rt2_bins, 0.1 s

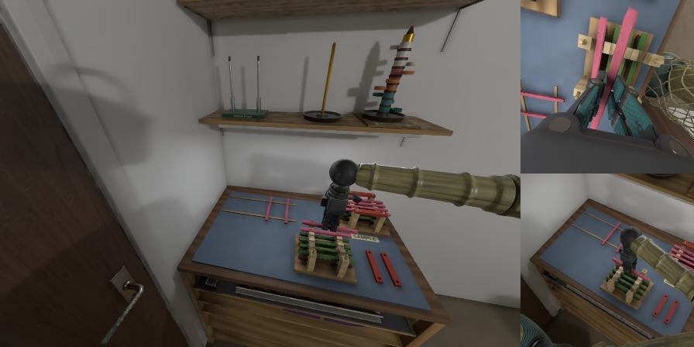R 581 -324 189, 1 0 -100, -93 36 -1, 13. Base. Camera 139 -11 694, 86 -9 -51, -11 -99 0

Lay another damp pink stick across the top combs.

0 128 128 126 129 128 130 227 128 128 128
